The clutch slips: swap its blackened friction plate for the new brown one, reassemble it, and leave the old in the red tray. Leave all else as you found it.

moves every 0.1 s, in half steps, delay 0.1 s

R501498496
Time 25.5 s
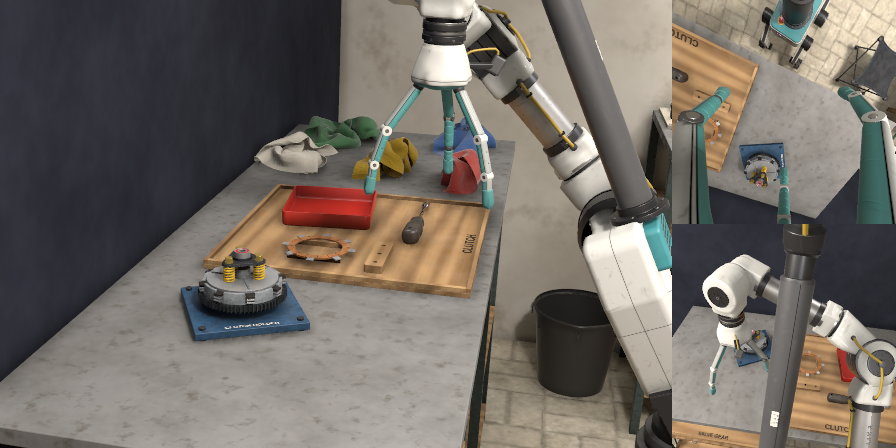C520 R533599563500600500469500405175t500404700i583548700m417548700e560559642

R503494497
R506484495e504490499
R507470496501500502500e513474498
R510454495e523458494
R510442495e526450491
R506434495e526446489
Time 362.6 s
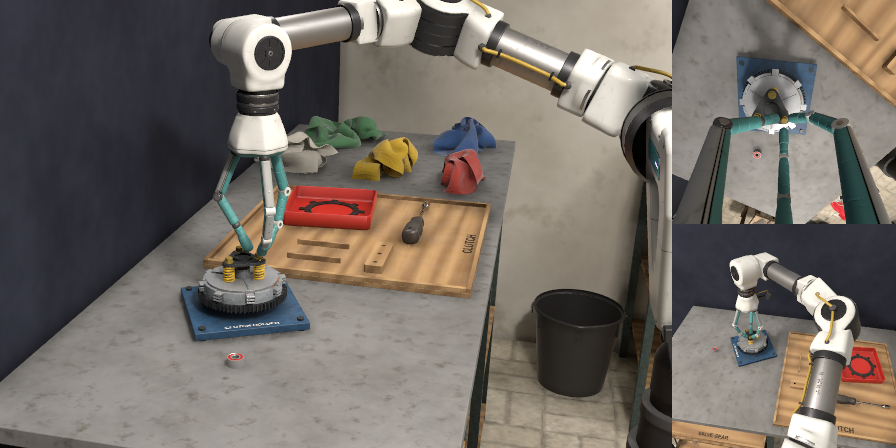C520 R470626568501600500600499506016t500486699i512507699m487507699e539549624

R503498497499350502500
R501496498499350502500
R502498499499350502500
R502498499502350501500
R501498496502350501500
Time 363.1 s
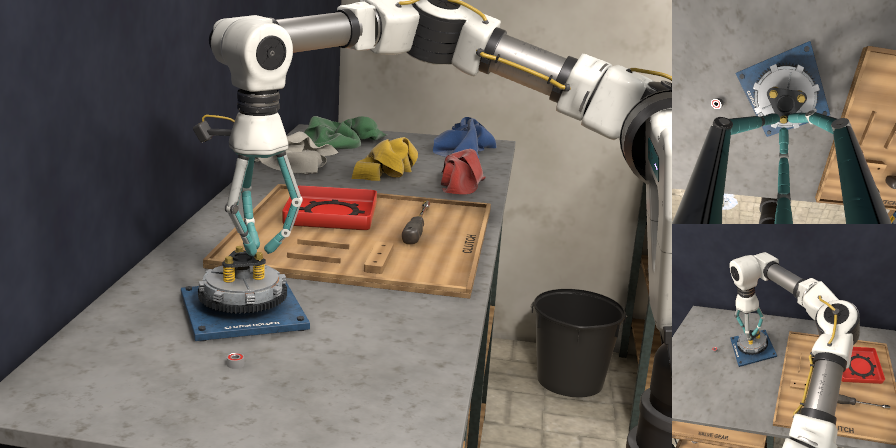C520 R470626568500600500528500596016t500486699i512507699m487507699e538553626

R501498498502350501500e496516501
R501498496500350500500
R502498499500350500500
R503498497500350500500
R502498499500350500500
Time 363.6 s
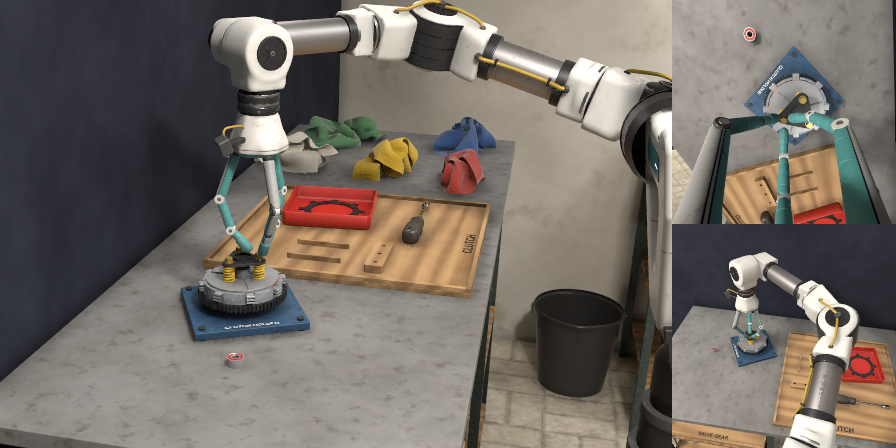C520 R470626568500600500434500575016t500486699i512507699m487507699e537556626

R501498496500350500500e498514501
R501498498500350500500
R502504499502350501500
R502512499502358501500
R503512497500400500500
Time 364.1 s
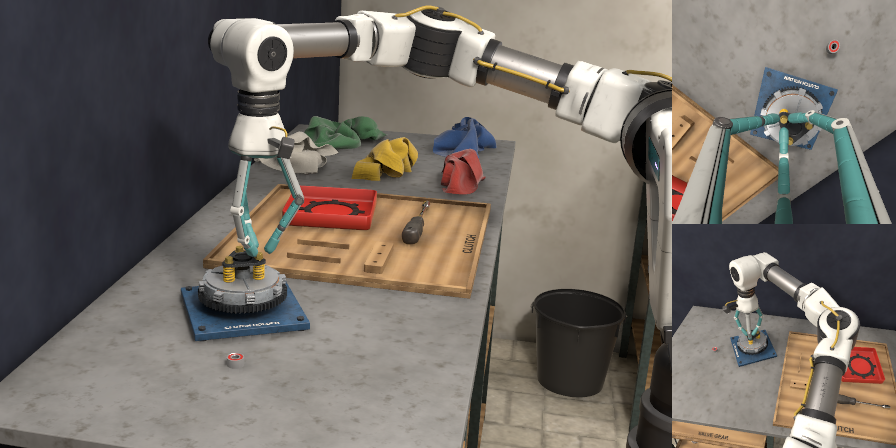C520 R470627568500600500403500475016t500486699i512507699m487507699e537559627

R501506498500448500500
hold
hold
hold
R503500497t500502500i498499500m502499500
Rt500504500i496498500m504498500
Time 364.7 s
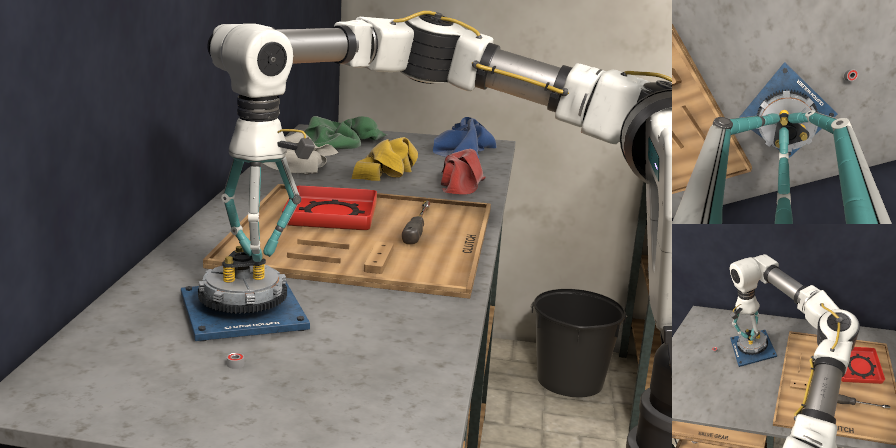C520 R470628568500600500411500454015t500486699i512507699m488507699e537560627

Rt500504500
R501500498500508500500t500504500i496498500m499501500
R501500498500548500500t500504500i499500500
R501500498500596500500t500502500i497499499m502499500e499492496
R501500498500632500500t500506497i491495496m509494497
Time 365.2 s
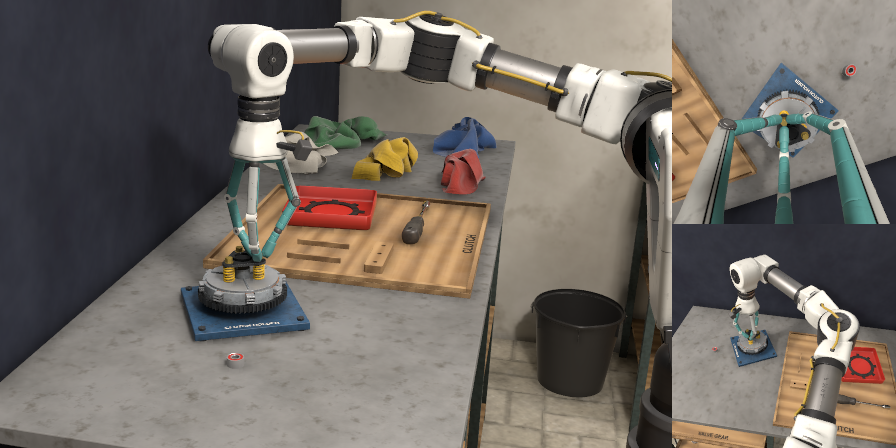C520 R470628568500600500403500476009t500490700i510505700m490506699e537560627

R501500496500646500500t500510496i485492494m514491495
R501498496500650500500t500512495i484492493m513491494
R502498499500650500500
R502498499500650500500t500511496e501486496
R502498499500650500500
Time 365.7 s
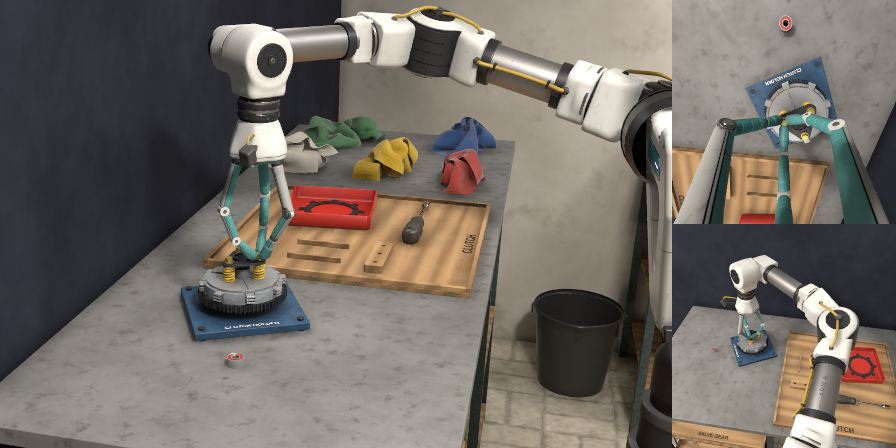C520 R470628568500600500434500575005t500491699i508504699m492504698e537557627

R502498499500650500500
R501498498500650500500
R502498499500650500500
R502498499500650500500e502484494
R502498499500650500500
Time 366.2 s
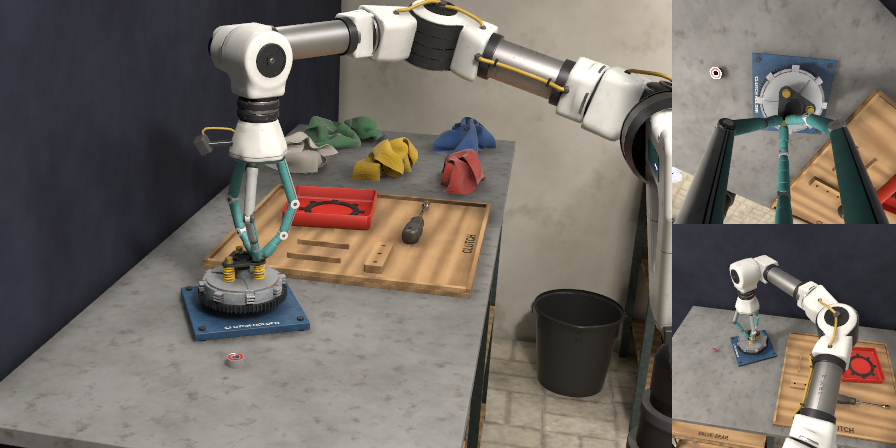C520 R470629568500600500538500592005t500491699i508504699m492504698e538554626

R503496497500652500500
R503498497500652500500
R501498498500650500500
R501496498500650500500
R502496499500650500500
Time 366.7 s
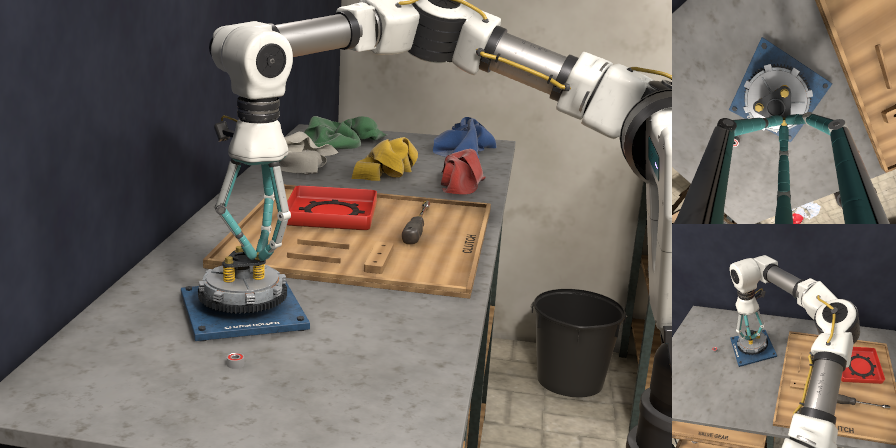C520 R470628568500600500600500495005t500492698i508505699m492504698e539550625

R502498499501650498500t500508497i487493495m511494496e504476487
R502498499501650498500t500507498i489494496m509495497
R502498499500650500500i490494496
R503498497500650500500i489494496m510494496
R503498497500650500500t500508497i489493495
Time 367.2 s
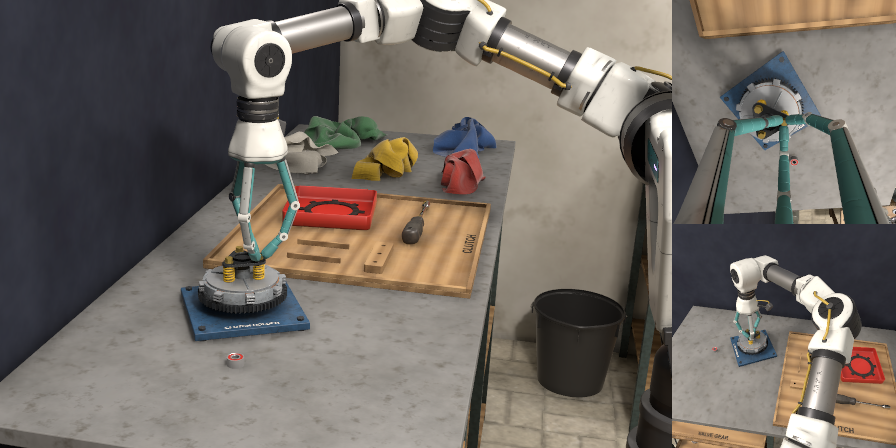C520 R470629568500600499550500413006t500491699i508505699m492505699e540545623

R501498496500650500500t500509497i487493495m513493495
R501498498500650500500t500511496i486492494m514492494
R502496499500646500500
R502496499500620500500e502482486
R503498497500590500500i485492494
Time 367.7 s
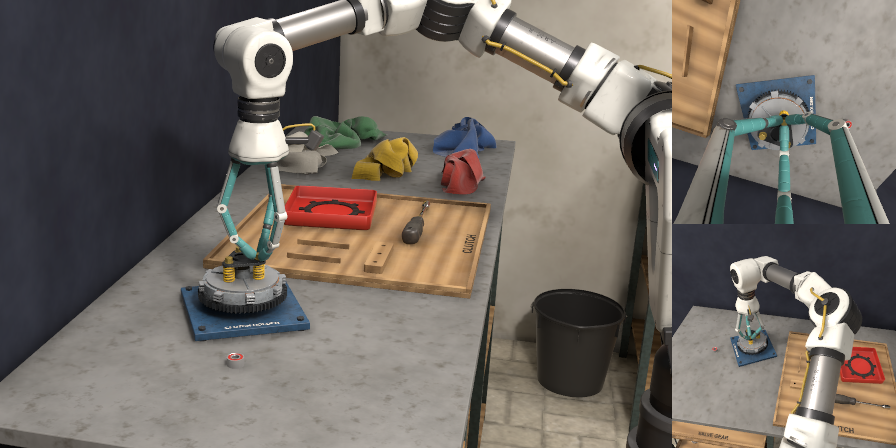C520 R470629568500600500448500415005t500491699i508504699m492505698e541540621

R501498496500568500500
R503498497500558500500e504482485
R504498495501554498500t500510496i486493494m512492495e514448452
R503496497500542500500t500507498i490495496m508495497e514440444
R501496498t500508497i489494495m509493496
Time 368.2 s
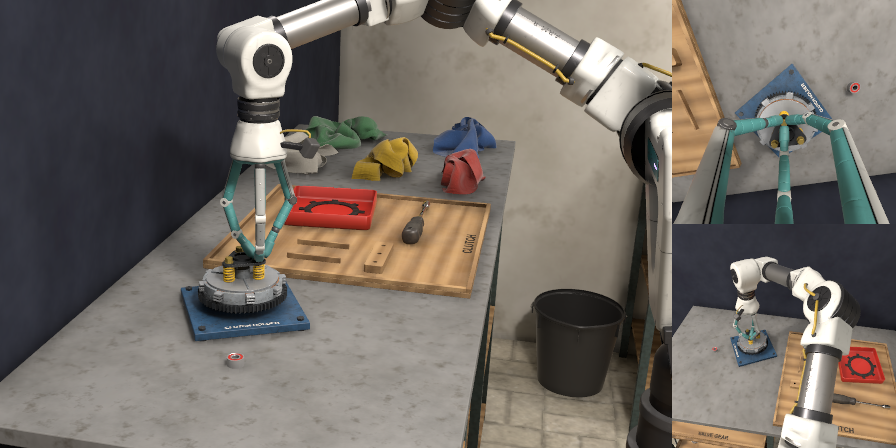C520 R470629568500600500416500445005t500491699i507505699m492505699e544532614

R501498498500510500500t500509497i488492495m512492495
R501498498500502500500
Rt500507497i491494496m509495496
Rt500506498i491495497m508496497
R502494499t500503499i496498499m504498499
R502490499500498500500t500500501i500500499m500500501
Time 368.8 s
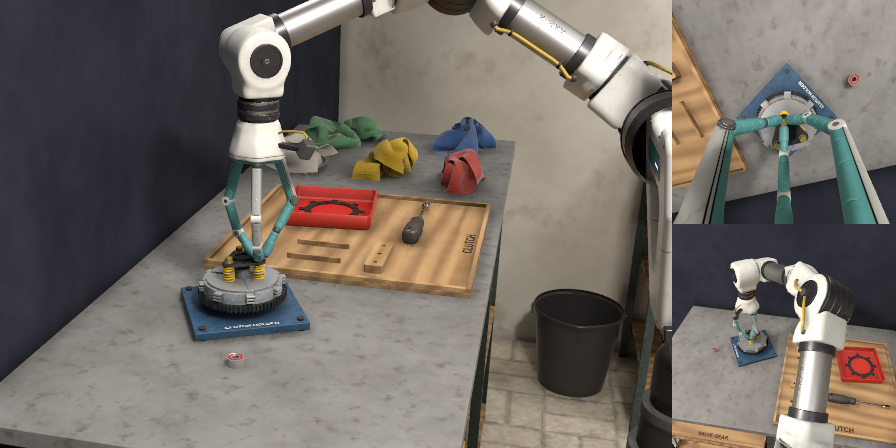C520 R470629568500600500414500449006t500491699i508505699m492504698e544530612

R503488497500464500500t500499500i501500500m499500500e496516515
R503484497500416500500t500498499i501500499m499501499e485544537
R502488499500376500500t500498499i502501500m498501499e484558549
R499492502500358500500t500498500i503502500e479570550
R500496500500352500500t500498501m498501501
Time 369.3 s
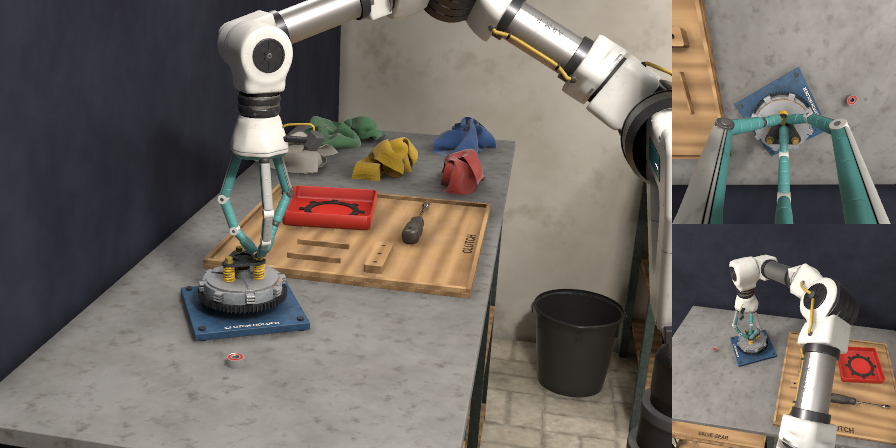C520 R470626568500600500448500414011t500488698i510506699m490506698e542537619

R501498496500350500500t500498501
R501498496500350500500m499501501
R503498497502350501500
R502498499502350501500
R502498499500350500500
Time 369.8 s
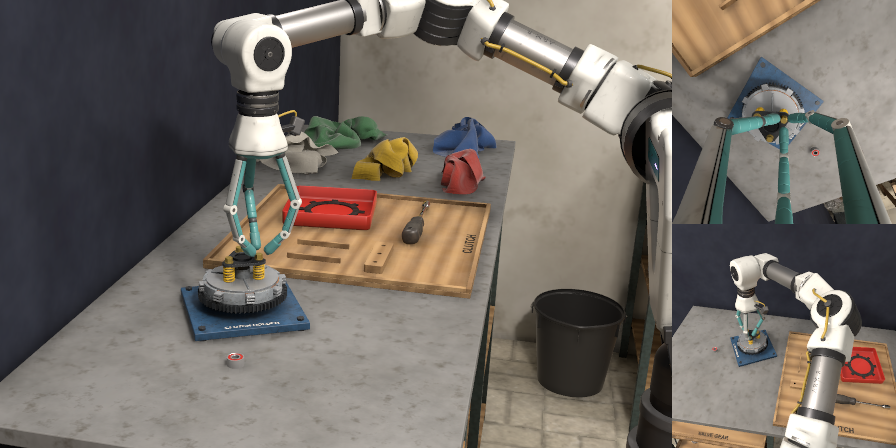C520 R470626568500600500554500416015t500486699i512507699m488507699e540545623

R501498498500350500500e495522509
R501498496500350500500
R501498496499350502500
R503496497500350500500
R502498499500352500500
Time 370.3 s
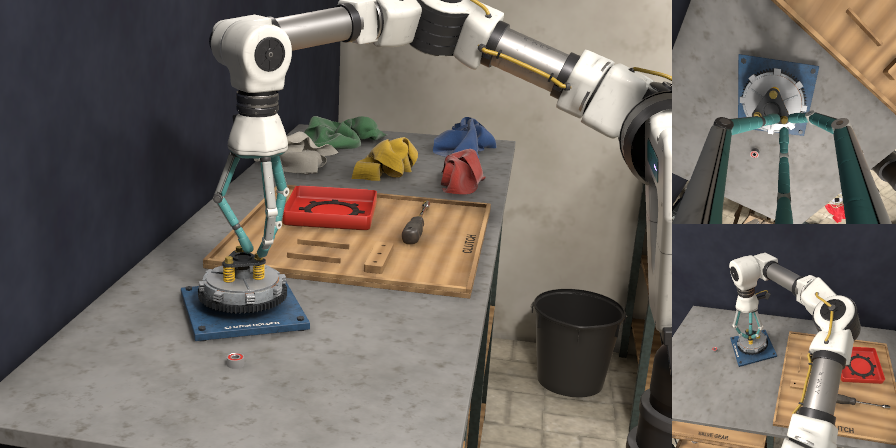C520 R470626568500600500599500511015t500486699i512507699m488507699e539549625

R502498499500352500500e494520505
R501498498500350500500
R501498496500350500500
R501498498500350500500
R502498499500350500500
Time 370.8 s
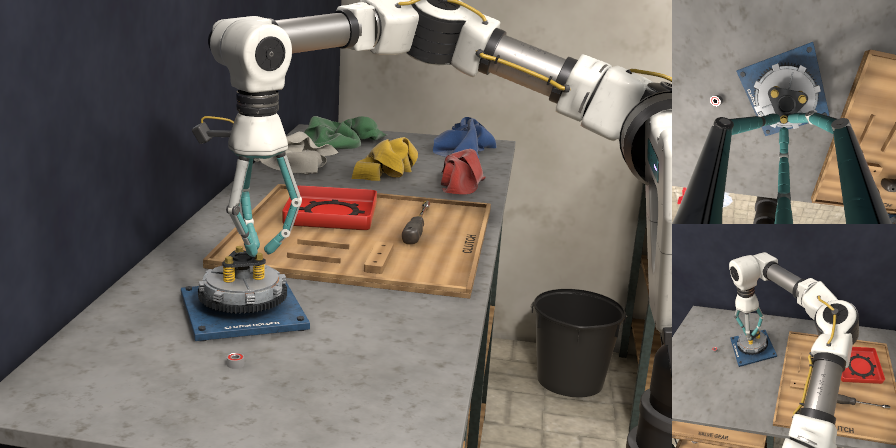C520 R470626568500600500535500594015t500486699i512507699m488507699e538553625

R502498499499350502500e496516505
R503498497500350500500
R501496496500350500500
R503498497500350500500
R501500498500350500500
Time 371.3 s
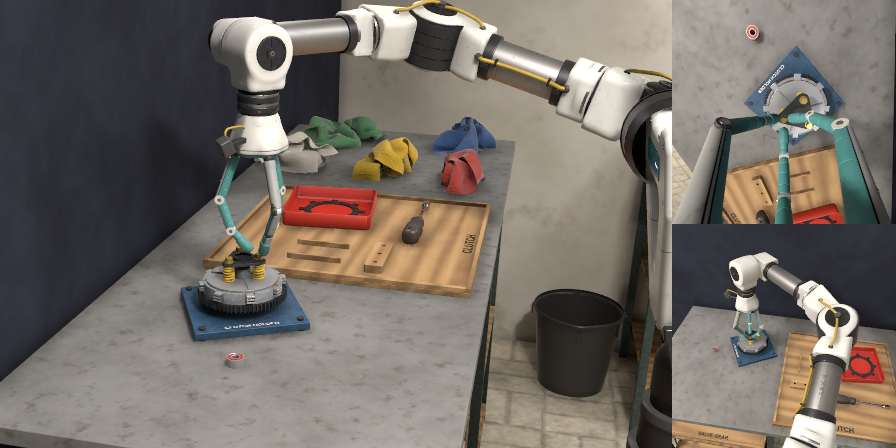C520 R470626568500600500431500573015t500486699i512507699m488507699e537556626

R502498499500350500500e498510501
R503502497500350500500
R503508497500352500500
R502510499500386500500
R501506498500432500500
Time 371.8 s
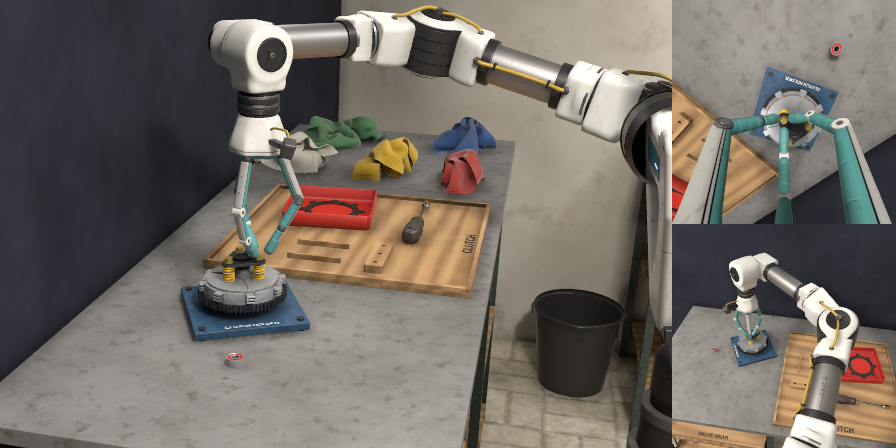C520 R470627568500600500404500472015t500486699i512507699m488507699e537559627

hold
hold
hold
R502500499t500501500m501499500
R502502499t500505500i497498500m504498500
hold
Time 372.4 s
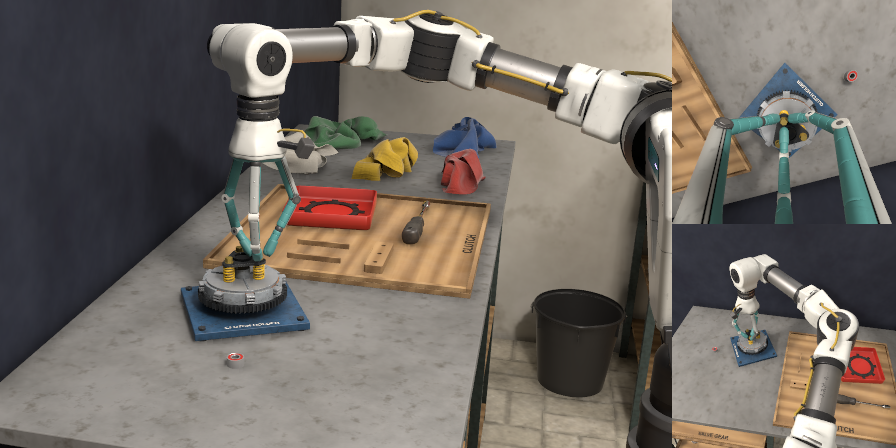C520 R470628568500600500411500453014t500487699i512507699m489507699e537560627

R502502499500508500500t500505500i497498500m504498500
R503502497500550500500t500500499i496498500m499500500
R501502496500598500500t500503499i497498499m504497499
R501502496500634500500t500508497i491496496m509494496
R501500498500648500500t500510497i490496496m509493497e501488496
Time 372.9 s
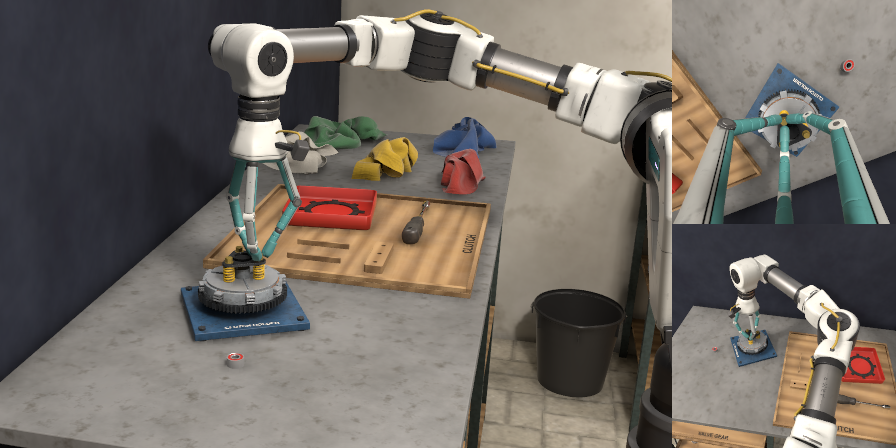C520 R470628568500600500401500485008t500490699i509504699m492506699e537559627

R501500498500650500500t500510496i489495496m509493496
R501498498500650500500t500511496i489494495m510492495
R501500498500650500500t500512496i487493495m511491495
R501500498500650500500t500512496m513491495
R502500499500650500500e503484497
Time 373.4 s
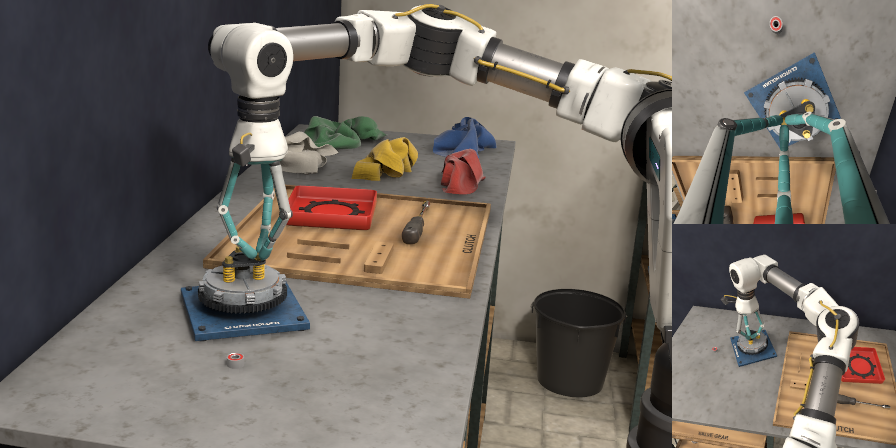C520 R470628568500600500443500582005t500491699i508504698m492505699e537556626

R502500499500650500500
R502500499500650500500
R502500499500650500500
R501500498500650500500
R502500499500650500500t500509497i490495496m508493496
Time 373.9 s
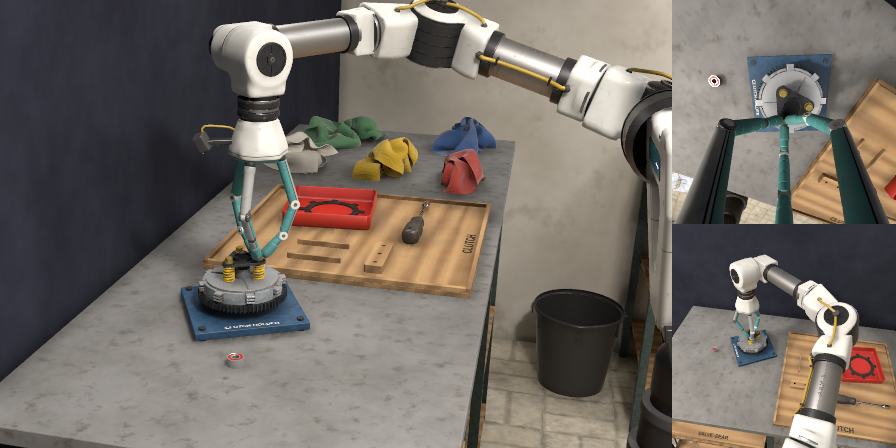C520 R470628568500600500548500588004t500492699i507504698m493505699e538553626

R502504499500650500500t500503499i495498498m505497498e500484494
R501506498501650498500t500504499i494497498m506496497
R502504499501650498500t500505498i493496497m507495496
R502504499501650498500t500506498i491495496m509494496
R502504499500650500500t500507498i490495496m510493496
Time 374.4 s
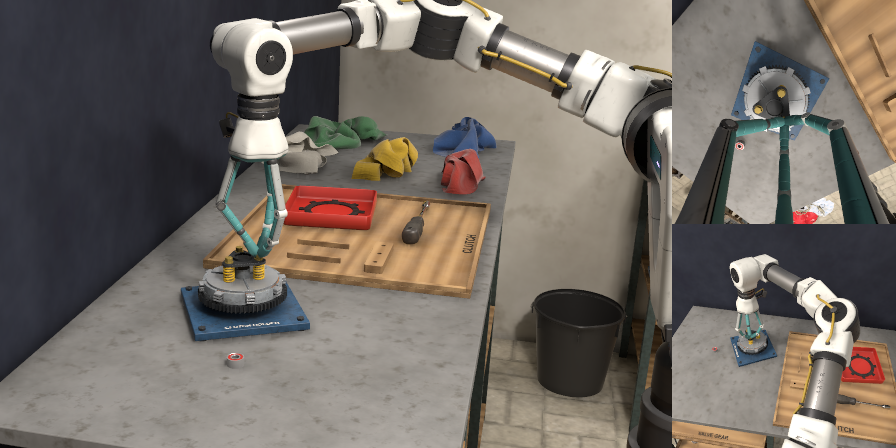C520 R470628568500600500600500495000t500495697i506503697m495504698e539549624

R502504499500650500500t500508497i489494495m511493495e504482493
R503504497500650500500
R503504497501650498500
R501504496501650498500
R503504497501650498500e504480487
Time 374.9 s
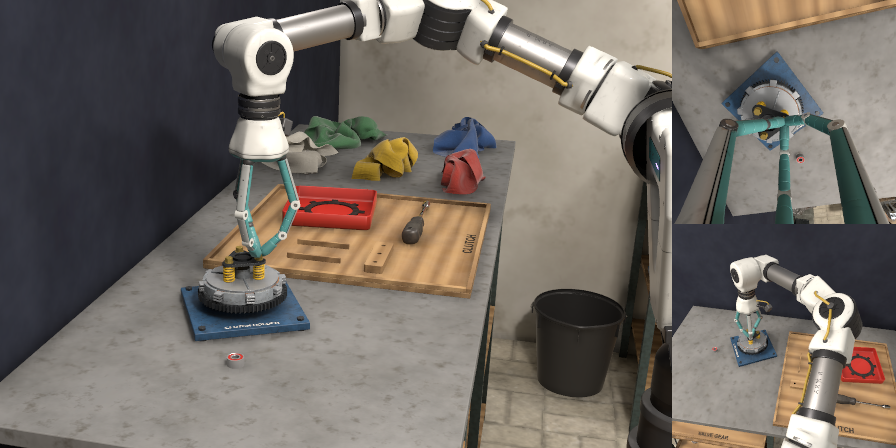C520 R470628568500600499540500408000t500495697i506503697m495504698e540544622

R502504499500650500500
R502504499500646500500
R501504498500620500500
R501504498501590498500
R501504498500566500500
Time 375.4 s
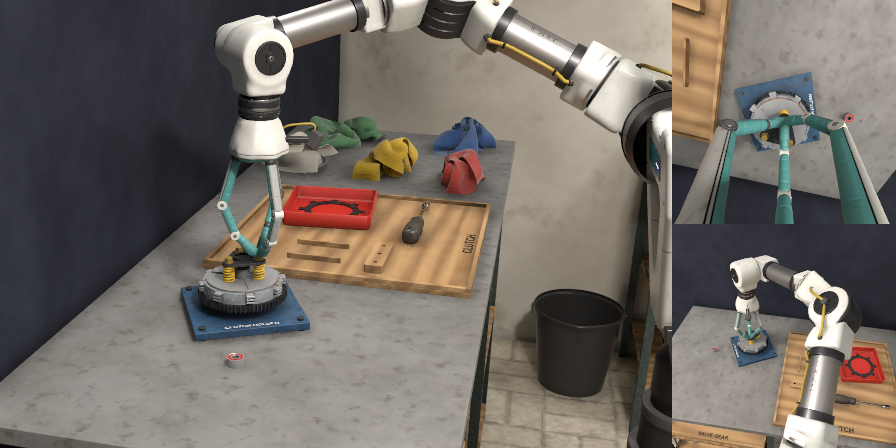C520 R470628568500600500442500418000t500495697i506503697m495504698e541539620

R503504497500558500500e503480482
R504504495500554500500e513446454
R503504497500542500500e514440444
R501504498500526500500
R501504498500510500500
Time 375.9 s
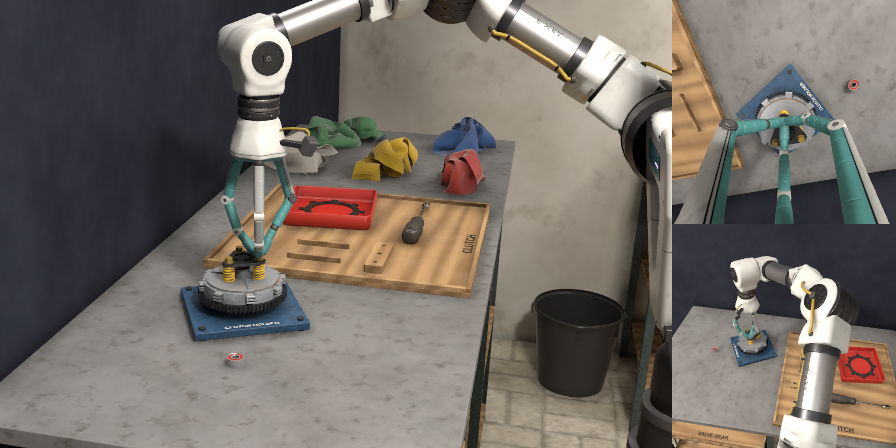C520 R470628568500600500415500447000t500495697i505503697m494504698e544530612

hold
hold
R502500499t500507498i490494496
R502496499502490501500t500502499i495497498m506496498
R503492497500448500500t500495502i502501501m498501501e493524523
R503490497500402500500t500491502i506504502m493504502e485550544
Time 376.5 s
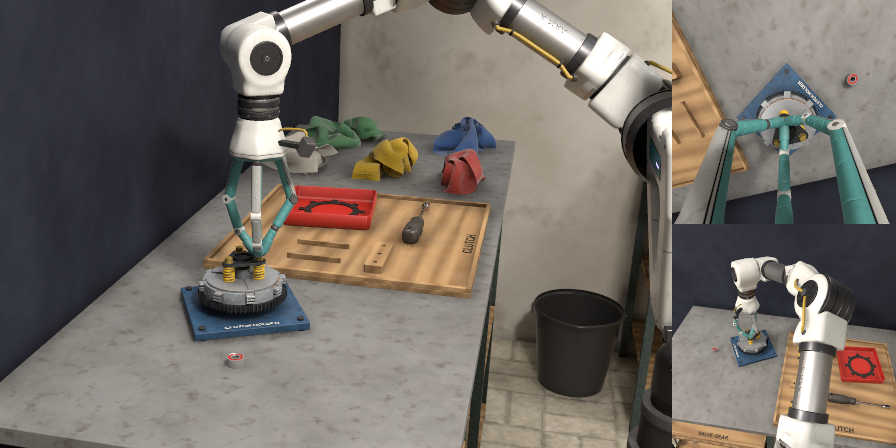C520 R470628568500600500415500447000t500495697i506503698m495503698e544530613

R502492499500368500500t500492502i507504502e477566550
R500494500500354500500i505503501e480564542
R501496498500352500500
R503496497500350500500
R501498496500350500500
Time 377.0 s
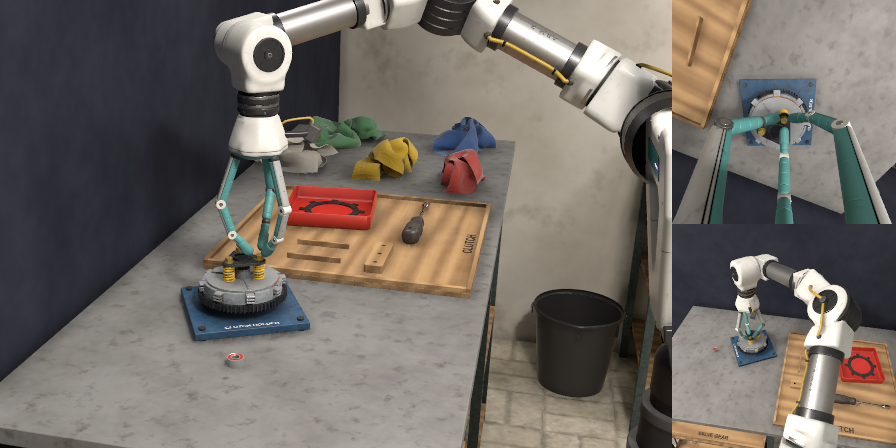C520 R470627568500600499496499400015t500486700i513507699m488507699e541541621

R503498497502350501500
R501498498499350502500
R502498499500350500500
R502498499500350500500
R503498497502350501500
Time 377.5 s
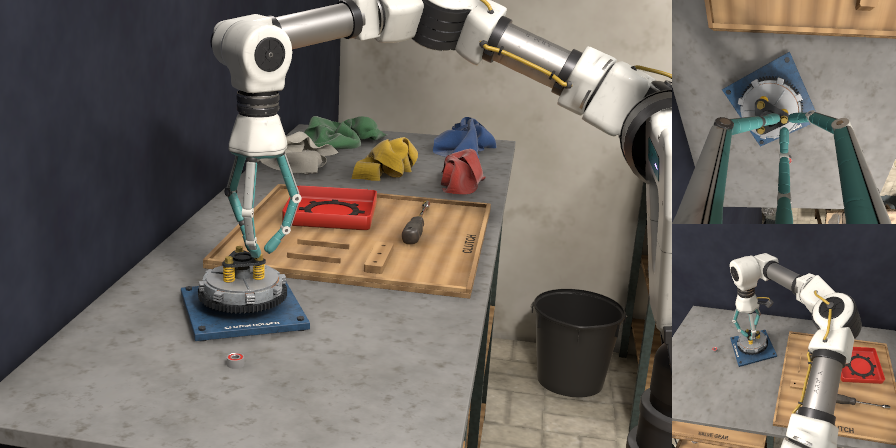C520 R470626568500600500588499453016t500486700i513507699m488507699e539547624

R501498496499350502500e496520507
R501498496500350500500
R501500498500350500500
R501498496500350500500
R502498499500350500500
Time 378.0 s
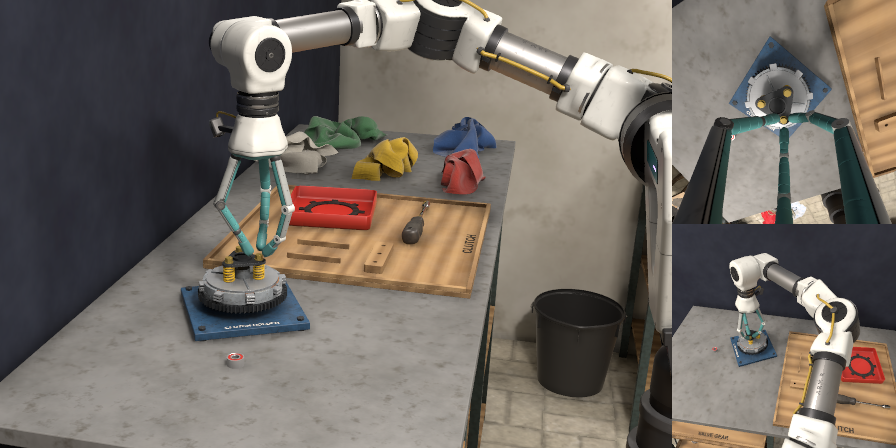C520 R470627568500600500581500558016t500486700i513507699m488507699e538551625

R502496499500350500500e495518503
R502498499500350500500
R503498497500350500500
R503500497500350500500
R501500498500350500500
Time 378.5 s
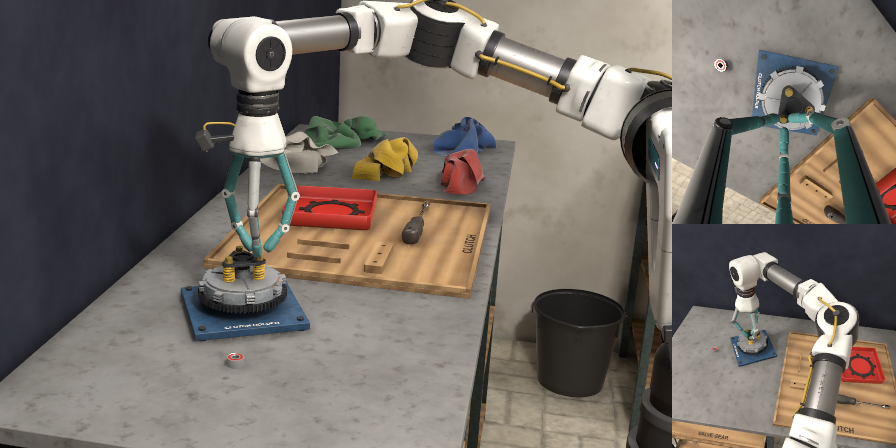C520 R470627568500600500484500599016t500486700i513507699m488507699e537555626

R501498498500350500500e499514504
R503496497500350500500
R501496496500350500500
R501498496500350500500
R501504498500350500500
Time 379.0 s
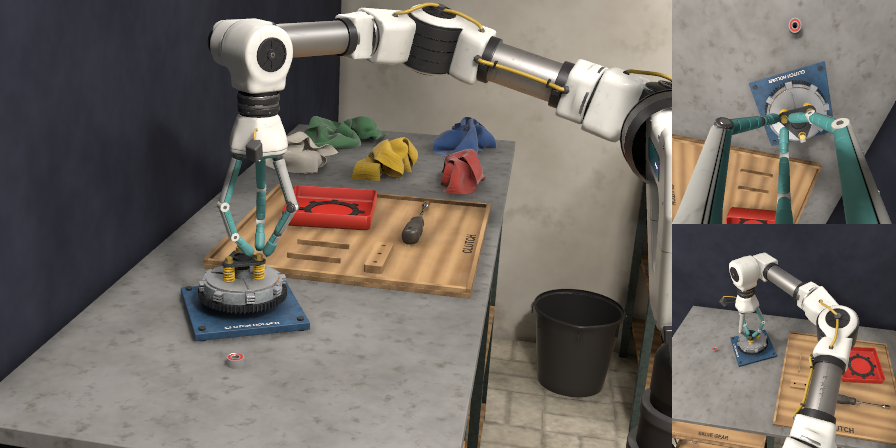C520 R470626568500600500404500529016t500486700i513507699m488507699e537558626

R502508499500358500500
R502508499500400500500
R502504499500448500500
hold
hold
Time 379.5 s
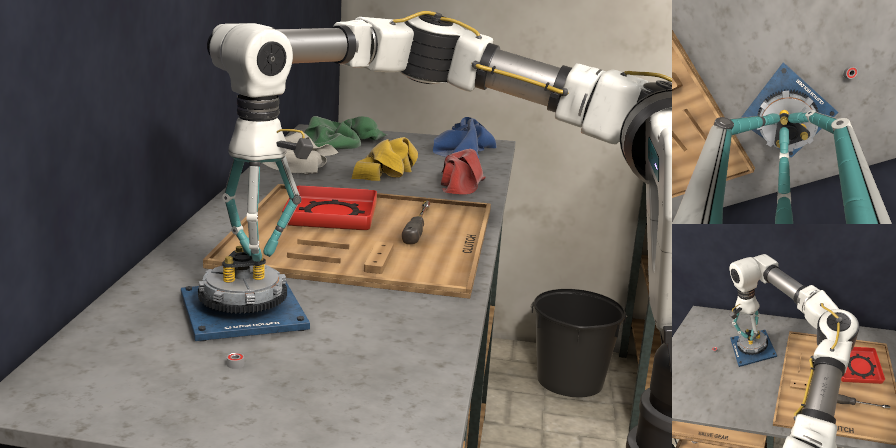C520 R470628568500600500411500454016t500486700i513507699m488507699e537560627

R501498496
R501498496500506500500
R501498496500542500500e501496498
R501498498500582500500
R502498499500612500500
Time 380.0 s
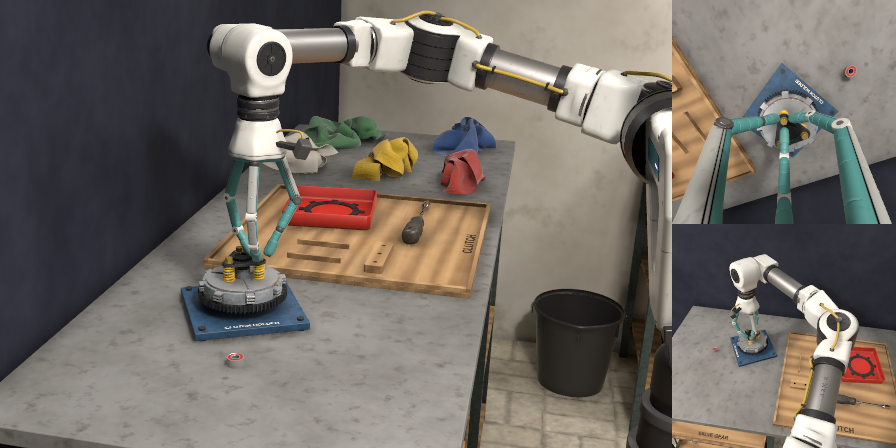C520 R470628568500600500404500473016t500486700i513507699m488508699e537560627

R502498499502614501500
R502498499502582501500m499499500
R501498496500544500500
hold
hold
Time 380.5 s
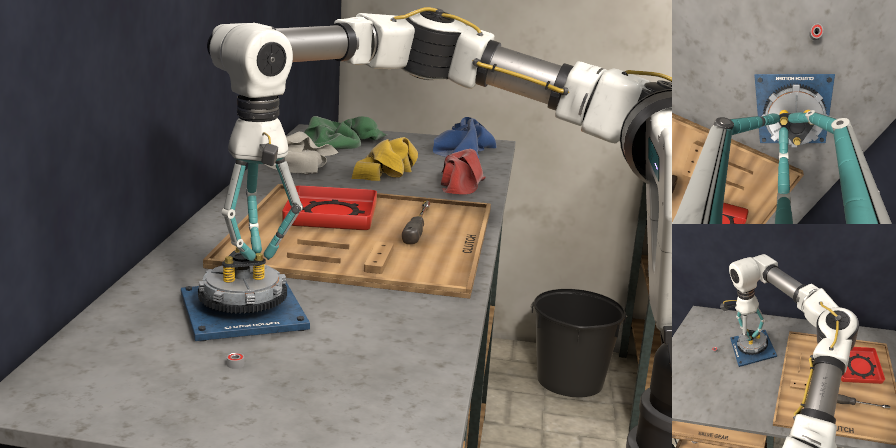C520 R470628568500600500403500526016t500486700i513507699m487507699e537559627

R502498499
Rt500503500i498499500m503499500
Rt500505500i496498500m505498500
R502500499t500506500i496498500
Rt500506500i496498500m504498500
R501500498500508500500t500500499i496498500m501500500
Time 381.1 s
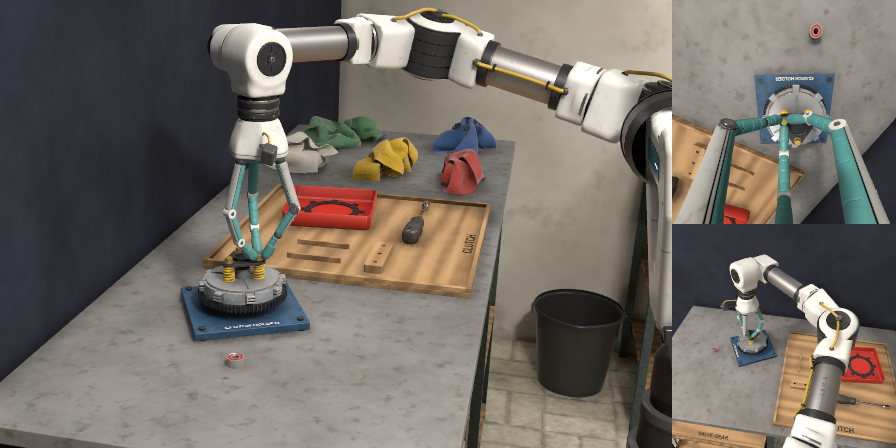C520 R470628568500600500403500526007t500491700i509506700m491505700e537559627

R501500498500546500500t500504498i496497498m505497498e501494498
R501500498502592501500t500509496i490494495m510493495
R501500496502626501500t500511496i490494495m511493495
R501500496500638500500t500510497i489496496
R501500498500642500500t500508498i491497497m508494497
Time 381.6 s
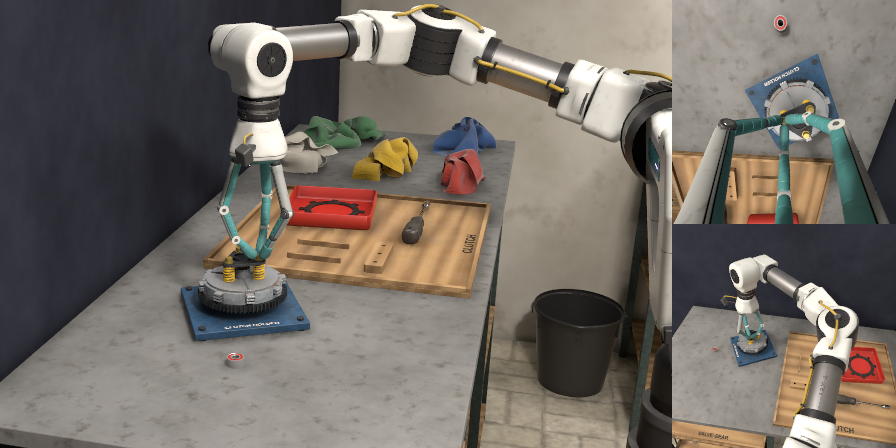C520 R470628568500600500438500578004t500492699i508504699m493505699e537557626

R501500498500642500500t500507498i492497497m507494497e501490496
R501500498500642500500
R501500498500642500500
R502500499500642500500
R502502499502642501500i494497498e500488494
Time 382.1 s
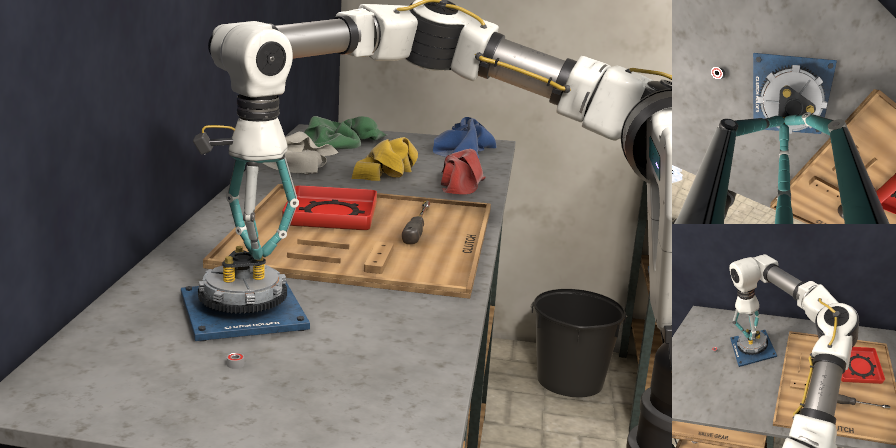C520 R470628568500600499537500593000t500495698i506503698m495503698e538554626

R502504499502642501500t500505498i493496498m507496497
R501504498502642501500t500506498i492495497m508495497e504482493
R502504499500642500500t500507498i491495497m510494496
R501504498500642500500t500508497i489494496m511493495
R502504499500642500500t500509497i488493495m513492495
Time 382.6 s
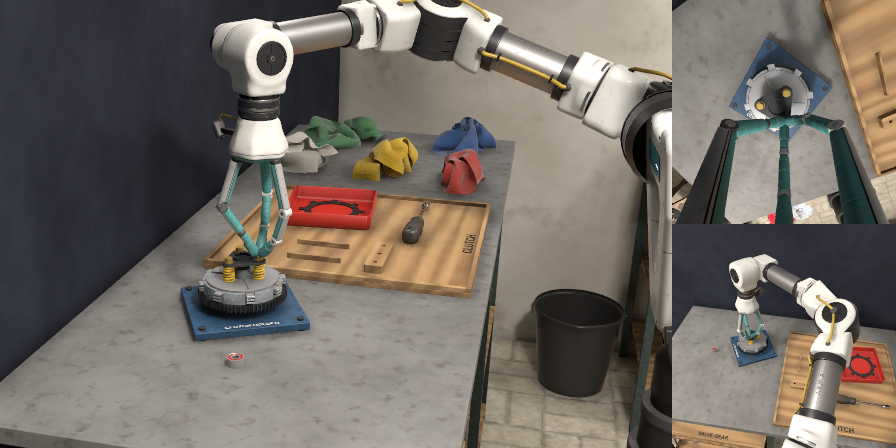C520 R470628568500600500599500514000t500495698i506503698m495504698e539550625

R502504499500642500500
R502504499500642500500e503482490
R502504499500642500500
R502504499501642498500
R502504499501644498500
